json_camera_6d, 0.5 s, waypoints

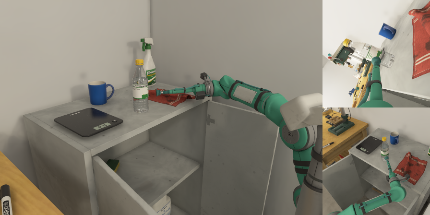R -20 -61 992, -99 9 -12, -5 57 82, 0. Camera 790, 0 -94 -35
{"arm": {"position": [-0.020, -0.061, 0.992], "rotation": [-0.139, -0.814, 0.564, -0.050, 0.574, 0.817], "gripper": 0.000}}

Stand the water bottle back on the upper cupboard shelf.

{"arm": {"position": [-0.055, -0.059, 0.987], "rotation": [-0.137, -0.815, 0.563, -0.050, 0.574, 0.818], "gripper": 0.000}}
